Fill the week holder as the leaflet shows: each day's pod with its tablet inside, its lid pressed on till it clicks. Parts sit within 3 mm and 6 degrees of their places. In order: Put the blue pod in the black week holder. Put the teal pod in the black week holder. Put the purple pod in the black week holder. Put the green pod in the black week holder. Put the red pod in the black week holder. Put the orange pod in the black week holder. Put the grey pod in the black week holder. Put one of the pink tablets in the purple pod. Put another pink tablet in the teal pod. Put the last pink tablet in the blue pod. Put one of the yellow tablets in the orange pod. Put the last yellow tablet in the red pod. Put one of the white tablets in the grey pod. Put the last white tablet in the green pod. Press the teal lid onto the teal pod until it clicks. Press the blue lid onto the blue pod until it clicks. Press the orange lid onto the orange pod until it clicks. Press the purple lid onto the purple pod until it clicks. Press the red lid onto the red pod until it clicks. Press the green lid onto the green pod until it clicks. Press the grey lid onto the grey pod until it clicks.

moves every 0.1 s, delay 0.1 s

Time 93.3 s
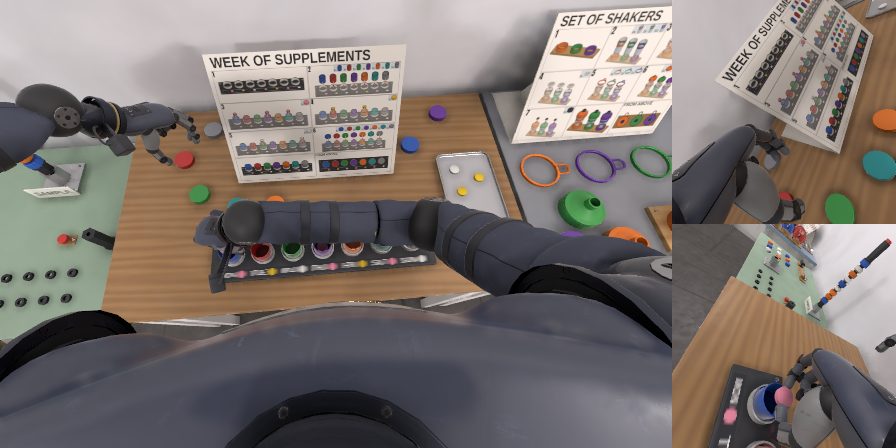C569 R438654295501600501403500525011t517528607i518564608m506545566r490541558l478541553e542612294 L414630346500600500444500417058t515490624i524417626m506417625r490460566l479461560e366560258 E494569

R501506500e502499503
hold
R501500500
hold
Rt501502499i500497499r500501500
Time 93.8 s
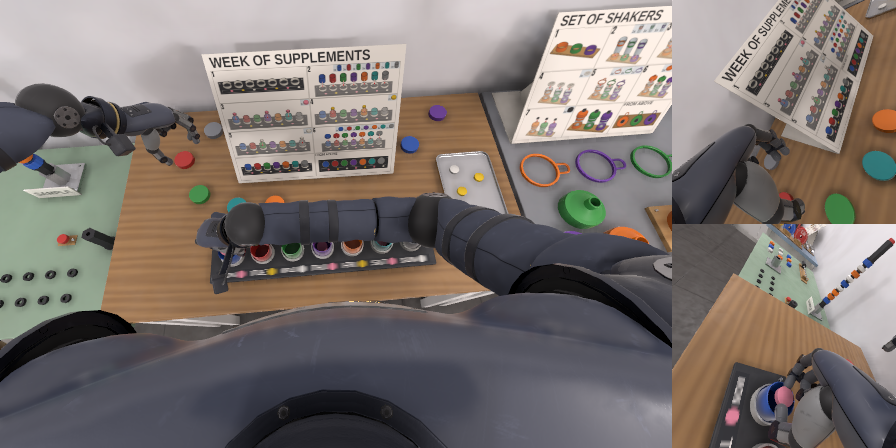C569 R438656295500600500403500525011t517528607i518564607m506545566r490541558l478541553e542611296 L414630346500600500444500417058t515490624i524417626m506417625r490460566l479461560e366560258 E494569

Rt500501500i500499500
Rt500499500i500501500r500499500
Rt499498500i500502500r500499500
R500500500t499496501i500503500
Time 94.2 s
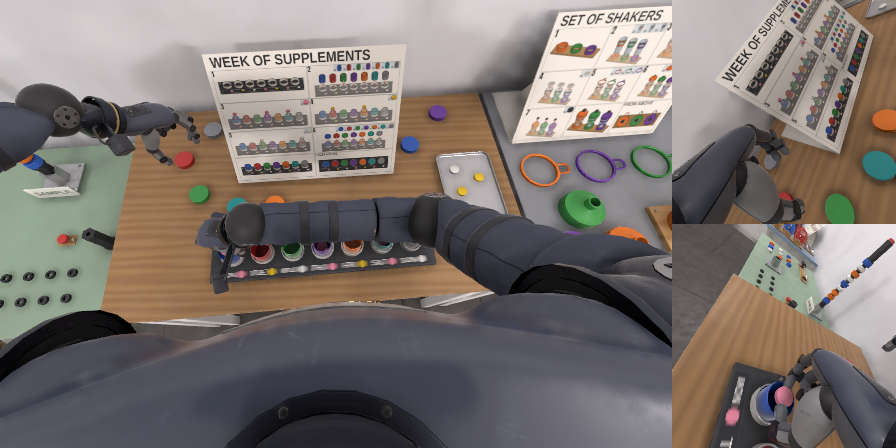C569 R438656295500600500403500525012t518528607i518565608m506545566r490541558l478541553e542611296 L414630346500600500444500417058t515490624i524417626m506417625r490460566l479461560e366560258 E494569

Rt499495501i499504500
Rt499493501i499507500m500499504r500500502l500500502
Rt499494500i499505500m500499505r500498503
Rt500495499m500500506r500499505l500499505
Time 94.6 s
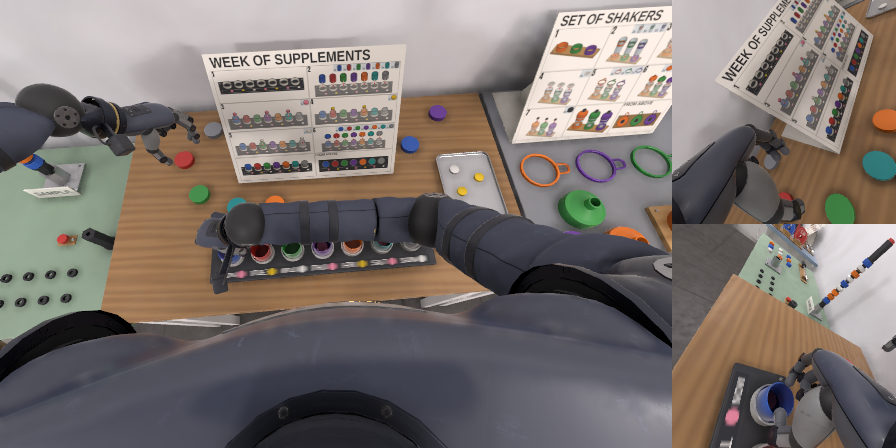C569 R438656295500600500403500525019t516523607i517570608m506544567r490541559l478540553e542611296 L414630346500600500444500417058t515490624i524417626m506417625r490460566l479461560e366560258 E494569

Rm500500504r500500504
Rt500500499m500500503r500501503l501499504
Rt500502500r500500502
R500499500t500503500r500500502
